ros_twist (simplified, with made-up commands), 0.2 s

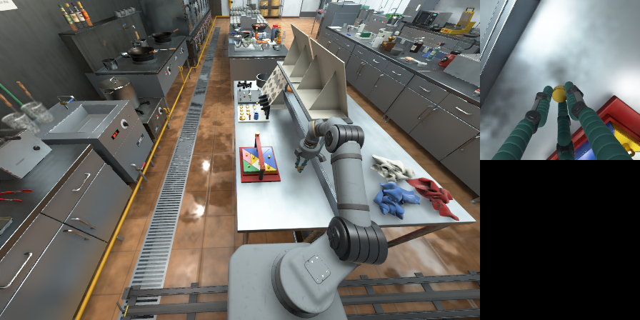R 608 -211 886, 2 -3 -100, -98 18 -3, 26. Base. Camera 18 166 1636, 66 -2 -75, -3 -100 0

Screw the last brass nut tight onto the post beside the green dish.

twist: {linear: {x: -0.019, y: 0.196, z: 0.177}, angular: {x: 0.01, y: -0.01, z: 0.99}}
gripper: {position: 0.014}
cmd_vel: {linear: {x: 0.000, y: 0.000}, angular: {z: 0.00}}
